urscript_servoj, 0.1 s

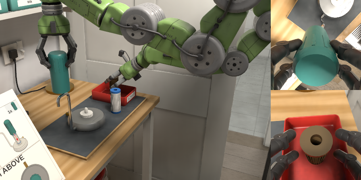R joints -10 -23 46 75 1 -59 124, 603 -152 93, 75 -6 -66, -6 -100 2, 57, tips 19 -36 147, 18 36 146, -18 36 147, -18 -36 147. L joints 2 20 75 21 110 159 146, 593 212 297, 0 0 -100, -79 -61 0, 38, tips 18 27 146, 18 -27 146, -18 -28 146, -18 28 146. Torso joints 843. Base. Camera 0 884 592, 40 -82 -41, -90 -44 1
servoj([-0.1824, -0.4090, 0.8021, 1.3142, 0.0205, -1.0384, 2.1590]) # right
rq_move(140) # right
set_thumb([0.019, -0.036, 0.147]) # right
set_index([0.018, 0.036, 0.146]) # right
set_middle([-0.018, 0.036, 0.147]) # right
set_ring([-0.018, -0.036, 0.147]) # right
servoj([0.0276, 0.3563, 1.3115, 0.3729, 1.9183, 2.7835, 2.5461]) # left
rq_move(179) # left
set_thumb([0.018, 0.027, 0.146]) # left
set_index([0.018, -0.027, 0.146]) # left
set_middle([-0.018, -0.028, 0.146]) # left
set_ring([-0.018, 0.028, 0.146]) # left
set_torso([0.843])
set_base([0.000, 0.000, 0.0000])

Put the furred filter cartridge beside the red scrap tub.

servoj([-0.1841, -0.4219, 0.8157, 1.3285, 0.0273, -1.0559, 2.1618]) # right
set_thumb([0.018, -0.037, 0.147]) # right
set_index([0.018, 0.037, 0.146]) # right
set_middle([-0.018, 0.037, 0.147]) # right
rq_move(209) # left
set_thumb([0.017, -0.003, 0.134]) # left
set_index([0.021, 0.016, 0.124]) # left
set_middle([-0.015, 0.016, 0.123]) # left
set_ring([-0.015, -0.015, 0.124]) # left
set_base([0.000, 0.000, 0.0001])
